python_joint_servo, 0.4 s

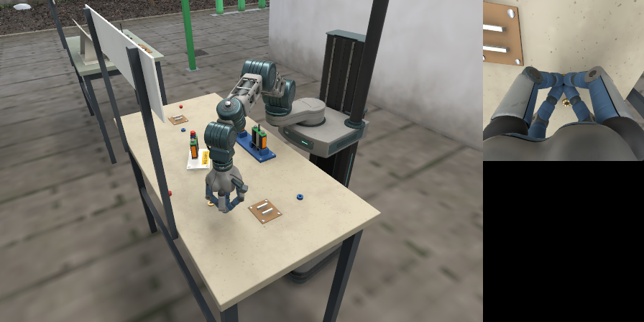R joints 10 -38 49 63 0 68 72, 665 212 44, 0 0 -100, 73 -69 0, 5, tips 0 -12 155, 13 0 155, 0 12 155, -12 0 155. Torso joints 574. Base. Camera 1043 828 732, -48 -66 -58, -80 60 -2
arm.servo_j([0.171, -0.671, 0.860, 1.095, 0.004, 1.184, 1.252])
arm.gripper.move(0.005)
arm.move_thumb(0.000, -0.012, 0.155)
arm.move_index(0.013, 0.000, 0.155)
arm.move_middle(0.000, 0.012, 0.155)
arm.move_ring(-0.012, 0.000, 0.155)
torso.move(0.574)
base.move(0.000, 0.000, 0.000)

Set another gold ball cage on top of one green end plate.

arm.servo_j([0.420, -0.963, 0.584, 1.409, 0.001, 1.148, 1.005])
arm.gripper.move(0.000)
arm.move_thumb(0.000, -0.003, 0.150)
arm.move_index(-0.002, 0.000, 0.146)
arm.move_middle(0.000, -0.004, 0.146)
arm.move_ring(0.003, 0.000, 0.146)
torso.move(0.575)
